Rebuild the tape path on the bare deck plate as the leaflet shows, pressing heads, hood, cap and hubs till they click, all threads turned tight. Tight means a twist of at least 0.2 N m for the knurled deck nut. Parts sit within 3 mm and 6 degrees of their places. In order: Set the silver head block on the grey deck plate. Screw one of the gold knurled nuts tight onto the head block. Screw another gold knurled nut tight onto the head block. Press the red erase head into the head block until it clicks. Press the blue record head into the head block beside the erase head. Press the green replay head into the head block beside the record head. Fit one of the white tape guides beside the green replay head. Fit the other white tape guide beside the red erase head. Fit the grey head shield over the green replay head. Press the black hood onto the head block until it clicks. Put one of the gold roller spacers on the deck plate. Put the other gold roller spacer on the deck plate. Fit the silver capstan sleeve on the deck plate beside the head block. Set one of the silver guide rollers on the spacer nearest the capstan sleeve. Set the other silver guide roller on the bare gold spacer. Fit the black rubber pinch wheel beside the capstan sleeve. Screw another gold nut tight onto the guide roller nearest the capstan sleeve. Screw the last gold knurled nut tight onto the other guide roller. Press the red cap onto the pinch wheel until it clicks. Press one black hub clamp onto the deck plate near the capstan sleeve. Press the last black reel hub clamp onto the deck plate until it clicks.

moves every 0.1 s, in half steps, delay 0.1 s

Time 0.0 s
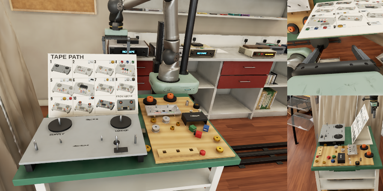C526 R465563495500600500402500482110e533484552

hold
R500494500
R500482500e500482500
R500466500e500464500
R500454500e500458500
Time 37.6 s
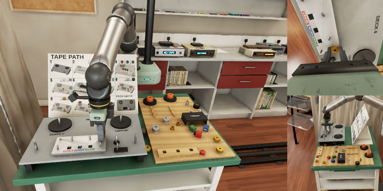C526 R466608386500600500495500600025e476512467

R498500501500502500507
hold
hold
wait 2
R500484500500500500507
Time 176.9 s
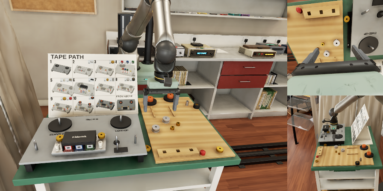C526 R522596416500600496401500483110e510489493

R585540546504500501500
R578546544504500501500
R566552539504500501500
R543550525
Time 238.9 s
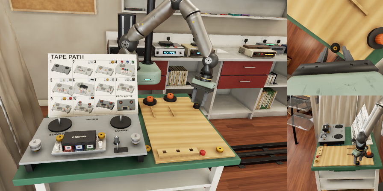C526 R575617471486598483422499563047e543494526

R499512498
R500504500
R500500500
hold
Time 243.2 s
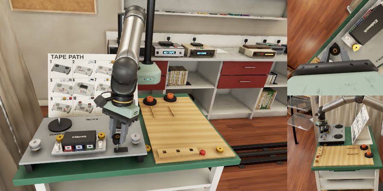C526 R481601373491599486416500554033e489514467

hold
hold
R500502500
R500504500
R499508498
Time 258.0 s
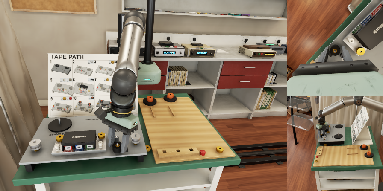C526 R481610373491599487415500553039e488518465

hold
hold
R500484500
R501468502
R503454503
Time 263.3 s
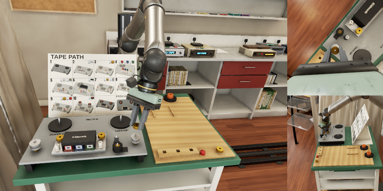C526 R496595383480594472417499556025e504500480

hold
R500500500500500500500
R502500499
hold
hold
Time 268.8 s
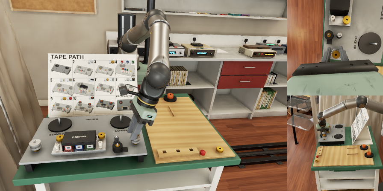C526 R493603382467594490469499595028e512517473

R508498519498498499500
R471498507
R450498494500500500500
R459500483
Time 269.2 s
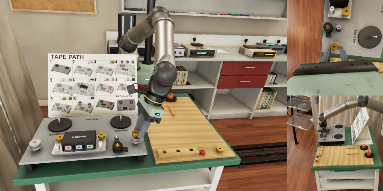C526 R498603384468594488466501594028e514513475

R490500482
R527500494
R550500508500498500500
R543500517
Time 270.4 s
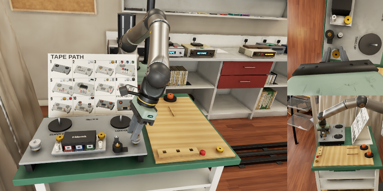C526 R495603383467594489465498594028e513515474

R510498520498498499500
R473500506
R450500492
R459500481
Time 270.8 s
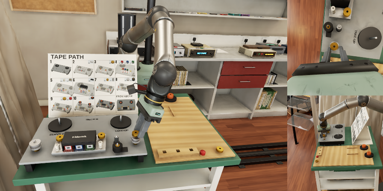C526 R498603384469594487463500593028e514513476

R490500480
R529500493500500500500
R551500510498498501500
R542500521
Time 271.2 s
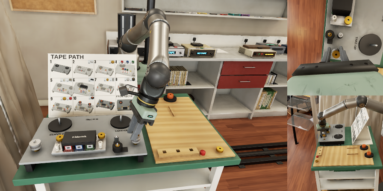C526 R493603382468594489464499593028e511516473

R510500520498498499500
R473500506
R452500491
R459500481
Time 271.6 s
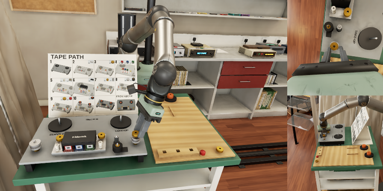C526 R498603385469594486462501592028e514512476

R490502480502500501500
R527500494
R549500510
R539500520
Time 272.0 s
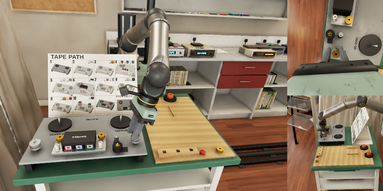C526 R494603382468594488462499593028e511515473

R508498521
R472498504
R452500491500500500500
R461500480
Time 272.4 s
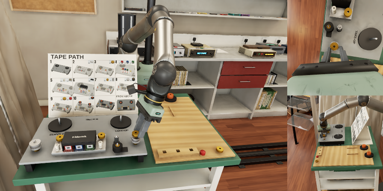C526 R498603384469594486461501592028e514512476

R492500479502500501500
R527500494
R548500509
R539500520
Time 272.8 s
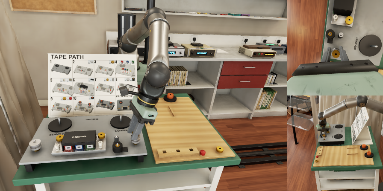C526 R493603382468594488461499592028e511515473

R508500521498498499500
R473500506
R452500491
R461500480
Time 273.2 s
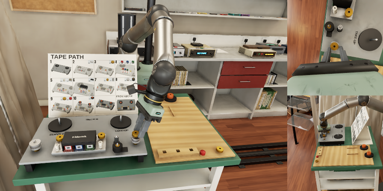C526 R498603384469594485459501591028e513511476

R490500480
R513500494501500502500
R525500505
R525500505
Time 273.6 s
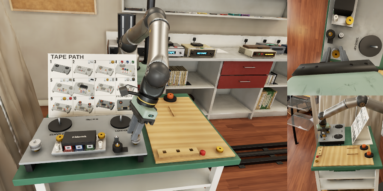C526 R493603382468594487460499592027e511514473

hold
hold
R520500496
R530498502
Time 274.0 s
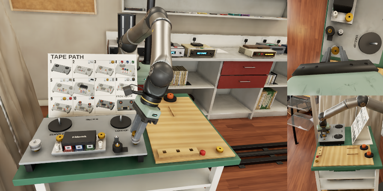C526 R495603383468594487460499592027e512514474

R522498512
R503498516
R473500506499498498500
R453500489
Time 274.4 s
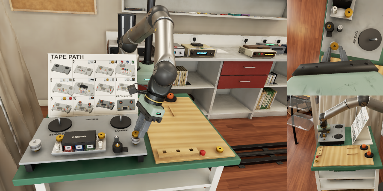C526 R499602385468594486459500591027e514512477

R460500478
R489502478502502501500
R527502494
R547500509498498501500
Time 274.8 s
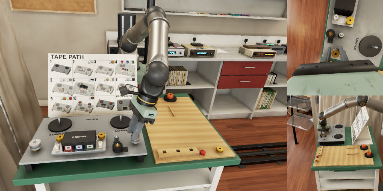C526 R493603382469594487459499591028e510514473

R540500521
R516500525
R475498506
R453500491502500501500
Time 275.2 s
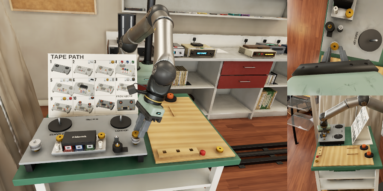C526 R498603385469594485458501591028e514511477

R463500480
R487502479502502501500
R509502495
R519500509
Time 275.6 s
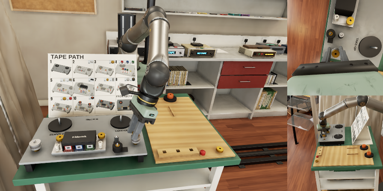C526 R493603382469594486458499591028e511514474

R520500511499498498500
hold
hold
hold
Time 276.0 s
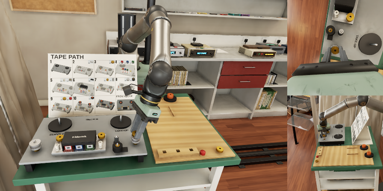C526 R496603383469594486457500590026e512512475

R500500500500500500474
hold
hold
hold
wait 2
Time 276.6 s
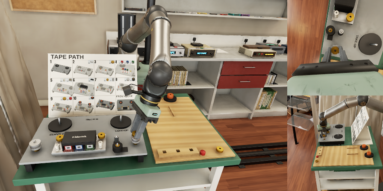C526 R495603383469594486457500590025e512512475

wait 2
R500500500500506500500
R500500500500518500500
R498500501500532500500
R499500502498540501500
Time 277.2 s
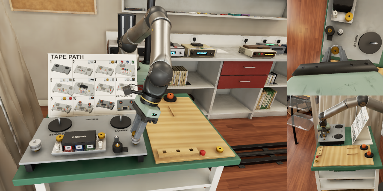C526 R495603383469594488462500593025e512514474

R499500502498542501500
R499500502500544500500
R498500501500544500500
R499500502500538500500
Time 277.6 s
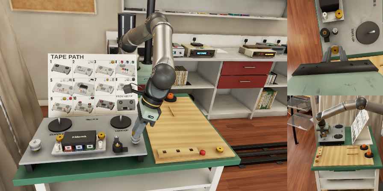C526 R496603383466594497492500600025e513520471

R499500502500524500500
R501500502500510500500
hold
hold
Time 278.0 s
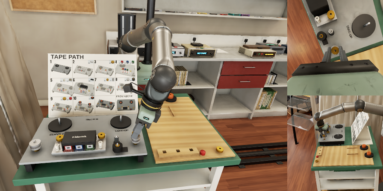C526 R495602384466594504511500599025e512524469

R501500502500512500500
R501500502500524500500
R499500502500530500500
R499500502500534500500
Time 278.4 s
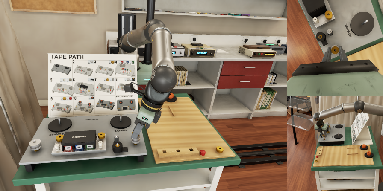C526 R496603384466594507520500598025e511527468

R499500502500534500500
R499500502500528500500
R499500502500516500500
hold
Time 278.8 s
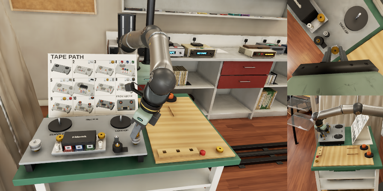C526 R495602384469594514541500591025e508532465

hold
R501500502500502500510
R501500502500502500507
hold
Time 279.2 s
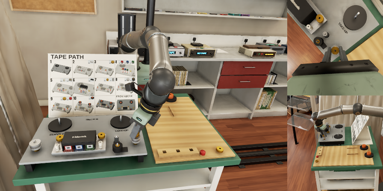C526 R495602384469594515543500590030e507532465

hold
hold
hold
R501486498500500500507
R506468498
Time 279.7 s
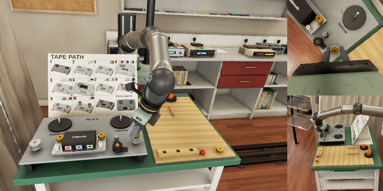C526 R495602384469594515543500590032e508532465

R515456500499502498500
R529456500496502493500
R559472503489502484500
R588488509485504477500
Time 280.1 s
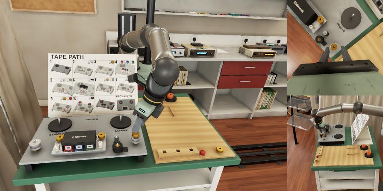C526 R501593384473596513544501590039e509526467

R603498511484504474500
R605502508483504472500
R605500508483504472500
R603500509483504472500
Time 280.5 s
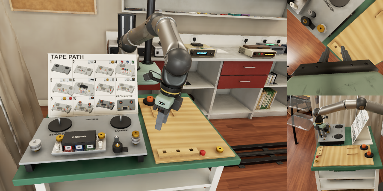C526 R521593386491600502547502588039e514518473

R603502511483504472500
R603506511485504471500e524474531
R603516509485504471500
R598528508485504471500
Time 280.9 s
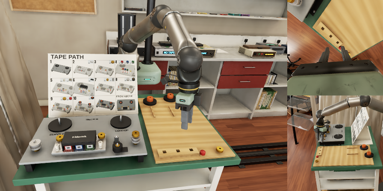C526 R544593388513599490550502586039e519511480

R592540508486504473500
R583550506486504475500
R575558505490502480500
R563558502491502484500
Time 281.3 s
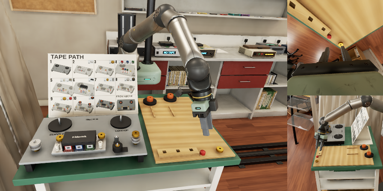C526 R567604390533592478554501584039e524513481

R545550497495500489500
R525534493
R509518495499500498500
R502506499
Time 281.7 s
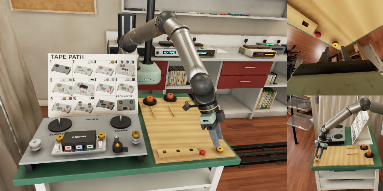C526 R575613389539589475554500584039e525519479

hold
hold
R505514496
R510526493
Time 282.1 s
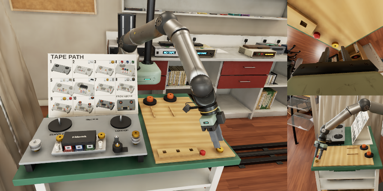C526 R576614389539588475554500584039e525520478

R512530492
R513526494
R507516496
hold
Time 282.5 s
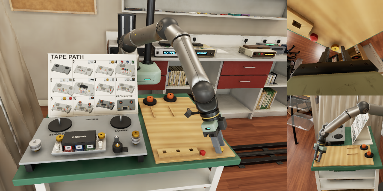C526 R578620388539589475554500584039e527525477

R500498500
hold
R500500500498500501475
hold
